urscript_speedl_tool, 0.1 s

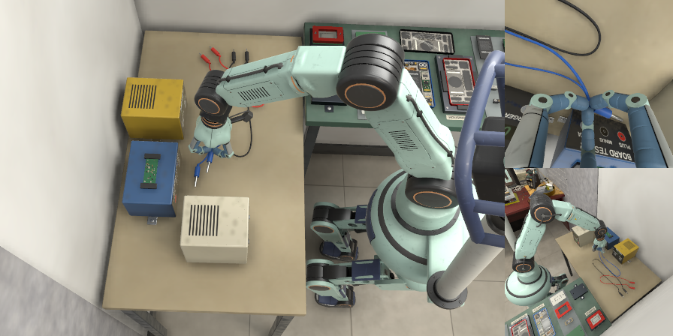R -75 1129 576, -8 100 -4, -11 -4 -99, 3, tips 0 -9 131, 9 5 132, -9 3 131. Base. Camera 1995, 2 91 42, 100 -3 0

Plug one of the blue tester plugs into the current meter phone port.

speedl(in_tool([-0.008, -0.067, -0.032, 0.00, -0.03, 0.70]), a=5)
rq_move(255)
set_thumb([0.000, 0.000, 0.000])
set_index([0.000, 0.000, 0.000])
set_middle([0.000, 0.000, 0.000])
set_base([0.000, 0.000, 0.00])
